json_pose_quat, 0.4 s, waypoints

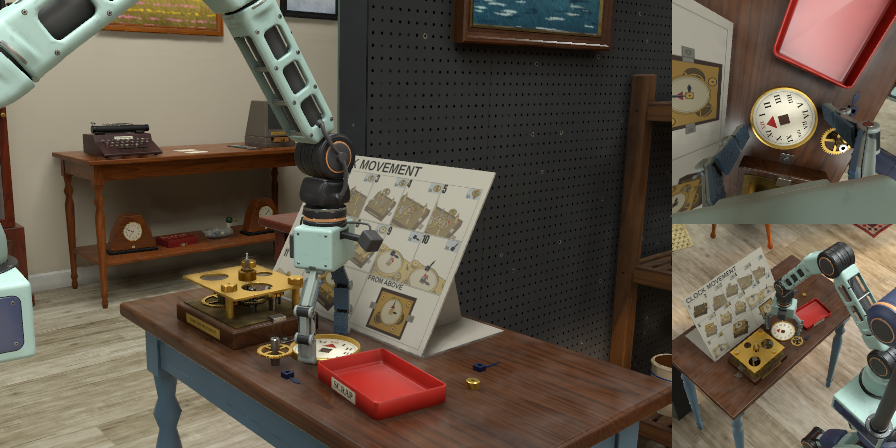R 524 7 16, 1 0 -100, -83 -56 0, 122. Base. Camera -32 -847 395, 55 81 -19, 83 -56 1
{"arm": {"position": [0.524, 0.007, 0.016], "rotation": [0.000, 0.884, -0.468, 0.003], "gripper": 0.122}, "base": [0.000, 0.000, 0.000]}

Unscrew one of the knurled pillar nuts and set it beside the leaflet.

{"arm": {"position": [0.524, 0.007, 0.071], "rotation": [-0.002, 0.882, -0.470, 0.002]}}
